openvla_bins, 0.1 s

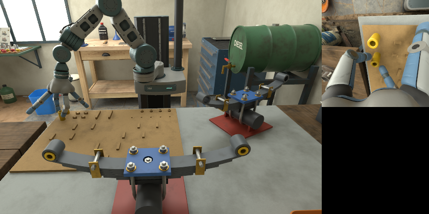R -460 21 910, -16 94 29, 72 31 -62, 36, tips 0 -27 157, 124 0 138, 0 28 157, -125 0 138. Base. Camera 487, -2 -89 -46

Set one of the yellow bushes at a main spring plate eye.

128 128 128 128 128 128 41 128 128 128 128 128 128 128 128 128 128 128 128 128 128 128
